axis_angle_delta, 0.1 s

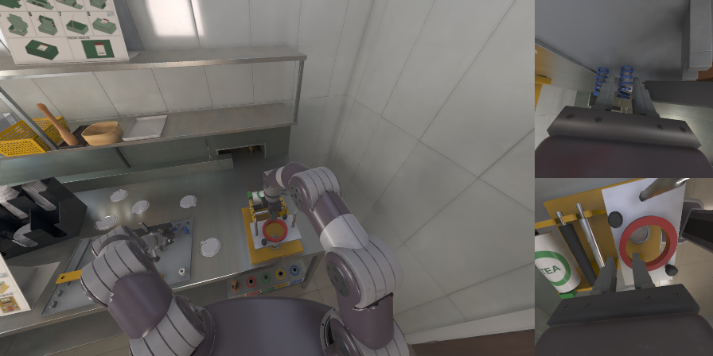R 490 -19 207, 0 -1 -100, -97 -24 0, 30. L 500 477 38, 71 -20 -67, 28 96 1, 32. Base. Camera 24 3 882, 72 0 -69, 0 -100 0

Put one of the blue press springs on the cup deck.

right position: 0.0 0.0 0.0
left position: 0.0 0.0 -0.2; rotation: -0.99 0.12 0.00 0.6; gripper: 0.0
base: 0.0 0.0 0.0
